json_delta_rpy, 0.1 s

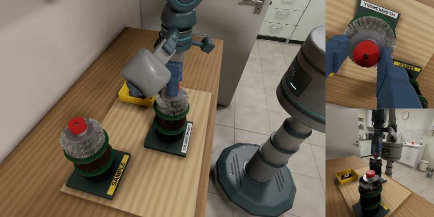R 618 247 1103, 1 1 -100, 12 99 1, 46. Camera 604 626 1443, 7 -67 -74, -99 -11 1

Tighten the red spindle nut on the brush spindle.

{"arm": {"position": {"x": -4.3, "y": -0.8, "z": -0.3}, "rotation": {"roll": 0.2, "pitch": 0.1, "yaw": 11.9}}}
